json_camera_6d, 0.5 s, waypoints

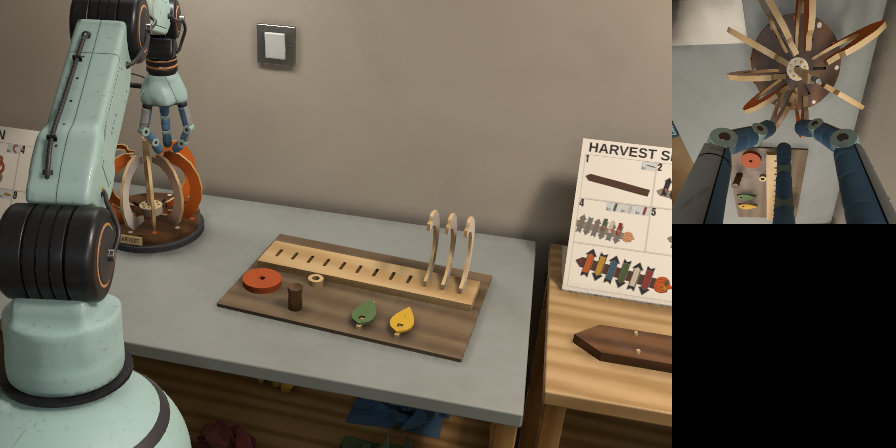R -339 -160 1642, -3 89 46, 72 -29 62, 24, tips 0 -19 147, 18 12 147, -16 10 146. Base. Camera 831, 3 -89 -45
{"arm": {"position": [-0.339, -0.160, 1.642], "rotation": [-0.690, -0.349, 0.634, 0.723, -0.295, 0.625], "gripper": 0.024, "thumb": [0.000, -0.019, 0.147], "index": [0.018, 0.012, 0.147], "middle": [-0.016, 0.010, 0.146]}, "base": [0.000, 0.000, 0.000]}

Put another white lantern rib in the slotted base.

{"arm": {"position": [-0.154, -0.135, 1.579], "rotation": [-0.367, -0.483, 0.795, 0.930, -0.188, 0.315], "gripper": 0.023, "thumb": [0.000, -0.020, 0.146], "index": [0.017, 0.011, 0.147], "middle": [-0.017, 0.009, 0.146]}, "base": [0.000, 0.000, 0.000]}
